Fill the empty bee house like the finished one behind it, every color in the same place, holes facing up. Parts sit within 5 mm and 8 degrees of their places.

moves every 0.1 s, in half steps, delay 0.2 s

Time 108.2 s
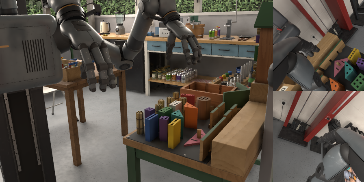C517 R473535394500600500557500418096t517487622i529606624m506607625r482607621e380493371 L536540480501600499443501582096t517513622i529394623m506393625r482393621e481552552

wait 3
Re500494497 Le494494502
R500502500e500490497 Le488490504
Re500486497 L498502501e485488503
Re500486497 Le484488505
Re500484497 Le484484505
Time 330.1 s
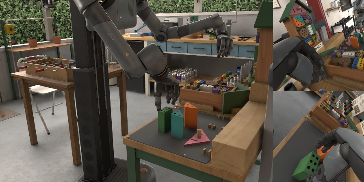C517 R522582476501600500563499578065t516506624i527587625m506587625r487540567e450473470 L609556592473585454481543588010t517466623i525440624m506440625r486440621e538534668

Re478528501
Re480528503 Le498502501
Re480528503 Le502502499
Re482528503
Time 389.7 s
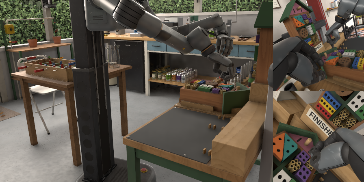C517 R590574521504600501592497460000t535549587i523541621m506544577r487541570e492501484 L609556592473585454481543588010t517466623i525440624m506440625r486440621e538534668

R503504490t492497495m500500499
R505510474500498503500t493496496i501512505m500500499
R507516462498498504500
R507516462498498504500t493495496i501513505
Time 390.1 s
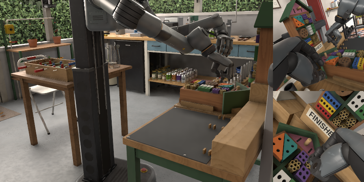C517 R591576518503600501592497460000t534546586i523537619m506544575r487540567e492501484 L609556592473585454481543588010t517466623i525440624m506440625r486440621e538534668

R504512475t494495496
R502504489498500501500
Rt494496497i501515506
Rt494496496
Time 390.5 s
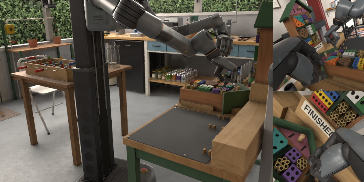C517 R592578513501600500592499461000t535544585i523536619m506544575r487540567e492500484 L609556592473585454481543588010t517466623i525440624m506440625r486440621e538534668

Rt495495496
R502506499i501516506e504498502
R502516499t495495497e506502505
R503520500t495495496
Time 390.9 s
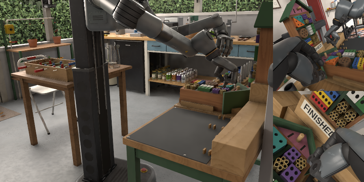C517 R592579513501600499592499461000t535544585i523536619m506544575r487540567e492500484 L609556592473585454481543588010t517466623i525440624m506440625r486440621e538534668

R501520502i501517506
R500516500t495495496
R500514500t496496496
R500510503t499497498
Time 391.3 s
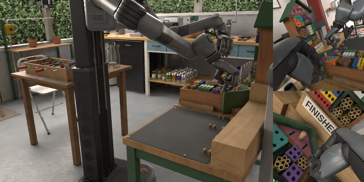C517 R593582513501600499592499461000t533541584i523543622m506544575r487540567e493502485 L609556592473585454481543588010t517466623i525440624m506440625r486440621e538534668

R499504506t499499498i500503501
R499500506t498500498 L500500500
Rt497500499i500501500
Rt498501499
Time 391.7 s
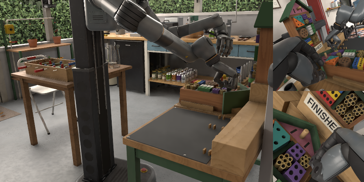C517 R593584513501600499592499461000t530541581i524549624m506544575r487540567e493503486 L609556592473585454481543588010t517466623i525440624m506440625r486440621e538534668

R497498500t498501499
R496500501
R494500499
hold
